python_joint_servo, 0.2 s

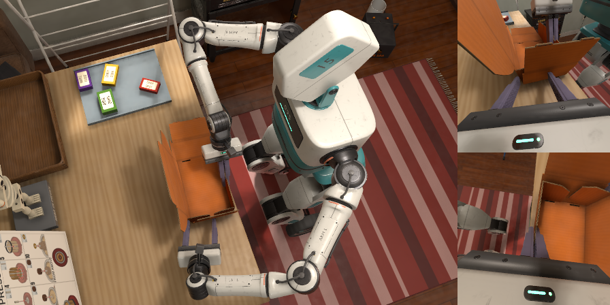R joints 91 26 -107 119 -104 45 8, 354 58 20, 6 50 -86, 100 -3 5, 3. L joints 81 48 -98 67 -34 81 -96, 481 184 55, -26 -77 -58, -96 25 9, 76. Torso joints 280. Base. Camera 547 502 1588, -14 -32 -93, -95 32 4
right.servo_j([1.586, 0.461, -1.869, 2.075, -1.823, 0.790, 0.138])
right.gripper.move(0.003)
left.servo_j([1.412, 0.836, -1.706, 1.163, -0.601, 1.406, -1.675])
left.gripper.move(0.076)
torso.move(0.280)
base.move(0.000, 0.000, 0.000)

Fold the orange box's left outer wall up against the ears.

right.servo_j([1.588, 0.449, -1.863, 2.047, -1.760, 0.789, 0.061])
right.gripper.move(0.000)
left.servo_j([1.437, 0.766, -1.736, 1.068, -0.542, 1.525, -1.646])
left.gripper.move(0.075)
torso.move(0.277)
